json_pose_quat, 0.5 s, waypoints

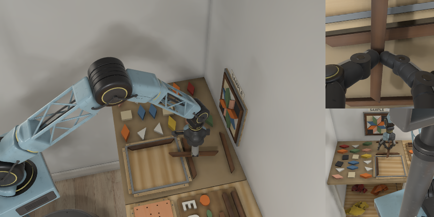R 781 -133 70, -1 0 -100, 49 87 -1, 0, tips 0 -13 176, 30 95 176, 0 9 178, -30 94 176. Base. Camera 255 -829 1376, 31 58 -76, 86 -51 -4
{"arm": {"position": [0.781, -0.133, 0.070], "rotation": [0.004, -0.255, -0.967, 0.003], "gripper": 0.000, "thumb": [0.000, -0.013, 0.176], "index": [0.030, 0.095, 0.176], "middle": [0.000, 0.009, 0.178], "ring": [-0.030, 0.094, 0.176]}, "base": [0.000, 0.000, 0.000]}

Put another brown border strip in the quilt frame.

{"arm": {"position": [0.752, -0.120, 0.071], "rotation": [0.006, -0.543, -0.840, 0.002], "thumb": [0.000, -0.005, 0.173], "middle": [0.000, -0.002, 0.173]}}
